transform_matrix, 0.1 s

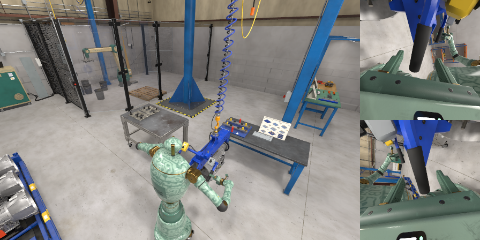R 367 -281 244, 17 93 -32, 44 -37 -82, 75. L 361 252 245, 18 -93 -33, -44 -37 82, 75. Base. Camera -742 -703 1616, 68 53 -50, 62 -79 0
right matrix: 0.880 0.443 0.172 0.367 0.002 -0.366 0.931 -0.281 0.476 -0.818 -0.323 0.244; gripper: 0.075
left matrix: 0.883 -0.436 0.176 0.361 0.002 -0.370 -0.929 0.252 0.470 0.820 -0.326 0.245; gripper: 0.075
base: 0.000 0.000 0.000

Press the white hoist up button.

stay
